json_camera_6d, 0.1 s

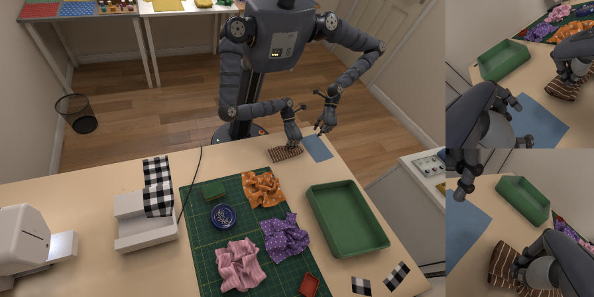R 368 -12 1151, 1 75 66, 36 61 -70, 0, tips 15 43 125, 21 51 126, 4 47 126, -12 47 122, -27 49 110. L 499 -90 1161, -28 69 67, 1 -69 72, 25, tips 15 -19 124, 15 -75 125, 6 -43 74, -10 -40 66, -22 -39 60. Base. Camera 1677, 8 -58 -81
{"right": {"position": [0.368, -0.012, 1.151], "rotation": [0.932, -0.246, 0.265, 0.362, 0.611, -0.704], "gripper": 0.000, "thumb": [0.015, 0.043, 0.125], "index": [0.021, 0.051, 0.126], "middle": [0.004, 0.047, 0.126], "ring": [-0.012, 0.047, 0.122], "little": [-0.027, 0.049, 0.110]}, "left": {"position": [0.499, -0.090, 1.161], "rotation": [-0.961, -0.202, -0.187, 0.005, -0.692, 0.722], "gripper": 0.025, "thumb": [0.015, -0.019, 0.124], "index": [0.015, -0.075, 0.125], "middle": [0.006, -0.043, 0.074], "ring": [-0.010, -0.040, 0.066], "little": [-0.022, -0.039, 0.060]}, "base": [0.000, 0.000, 0.000]}

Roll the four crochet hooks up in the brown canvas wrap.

{"right": {"position": [0.369, -0.008, 1.148], "rotation": [0.932, -0.245, 0.267, 0.363, 0.636, -0.681], "gripper": 0.000, "thumb": [0.017, 0.056, 0.120], "index": [0.020, 0.044, 0.123], "middle": [0.005, 0.044, 0.124], "ring": [-0.012, 0.047, 0.122], "little": [-0.027, 0.049, 0.110]}, "left": {"position": [0.499, -0.090, 1.161], "rotation": [-0.961, -0.202, -0.187, 0.005, -0.692, 0.722], "gripper": 0.025, "thumb": [0.015, -0.019, 0.124], "index": [0.015, -0.075, 0.125], "middle": [0.007, -0.044, 0.075], "ring": [-0.010, -0.040, 0.066], "little": [-0.021, -0.039, 0.059]}, "base": [0.000, 0.000, 0.000]}
